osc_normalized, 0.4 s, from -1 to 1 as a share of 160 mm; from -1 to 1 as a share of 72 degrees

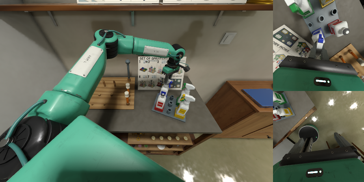R 452 -368 1293, 0 0 -100, 0 -100 0, 110. L 682 93 1064, 0 1 -100, -87 50 0, 16. Base. Head 29 46. Camera 126 38 1488, 61 34 -72, 49 -87 0

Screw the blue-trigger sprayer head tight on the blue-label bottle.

[0.000, 0.000, 0.000, 0.000, 0.000, 0.000, -1.00, 0.003, -0.001, -0.003, -0.002, 0.005, -0.697, 0.99, 0.000, 0.000, 0.000, 0.000, 0.000]
